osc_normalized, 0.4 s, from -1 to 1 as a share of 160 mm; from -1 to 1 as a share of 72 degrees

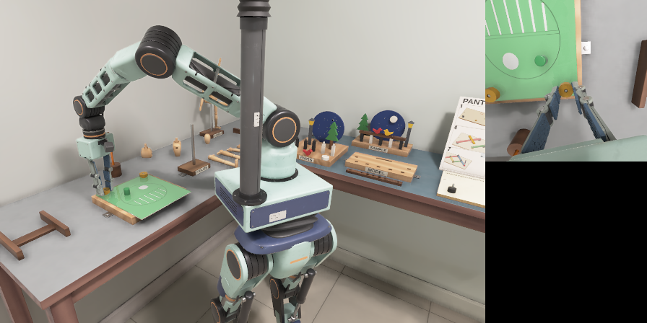R 340 473 937, 1 0 -100, -65 76 0, 28. Base. Camera -697 452 1438, 83 -40 -40, -43 -90 1

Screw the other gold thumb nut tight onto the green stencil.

[0.009, -0.005, 0.000, 0.002, -0.007, 0.018, 0.38, 0.000, 0.000, 0.000]
